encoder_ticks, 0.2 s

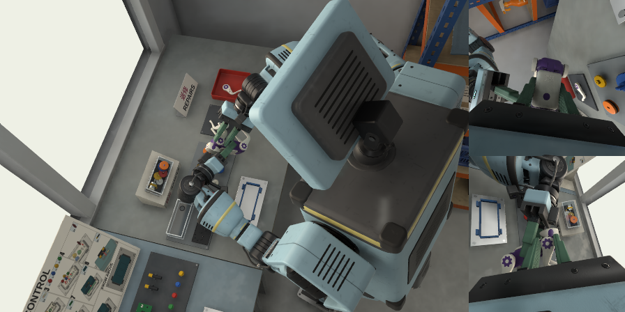R joints 92 34 -92 103 -100 35 -53, 492 13 187, 23 71 -67, 77 29 57, 26. L joints 36 -5 -2 82 -108 91 161, 480 1 126, 0 -97 -23, 54 19 -82, 41. Torso joints 488. Base. Camera -19 451 1397, 33 -30 -89, -81 -57 -10
3097,2432,997,3223,910,2451,1443,26,2453,1988,2024,2983,819,3078,3878,41,488,0,0,2048

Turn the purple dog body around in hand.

3098,2433,998,3226,915,2455,1445,36,2454,1990,2025,2980,820,3077,3876,32,489,0,0,2048
